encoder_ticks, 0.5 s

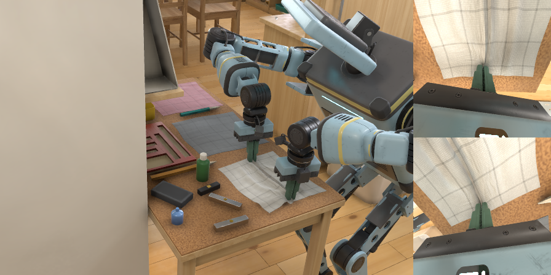R joints 141 35 -104 122 -82 75 8, 430 -105 14, 0 7 -100, 97 -23 -2, 2. L joints 147 33 -110 118 -78 70 -23, 449 106 16, 0 -8 -100, -97 23 -2, 2. Torso joints 252. Base. Camera 1223 871 796, -47 -73 -50, -86 51 4
3654,2444,866,3432,1115,2903,2138,2,3715,2425,792,3389,1158,2845,1783,2,252,0,0,2048

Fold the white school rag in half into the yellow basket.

3677,2449,887,3434,1139,2927,2136,0,3738,2428,812,3395,1183,2873,1783,0,252,0,0,2048
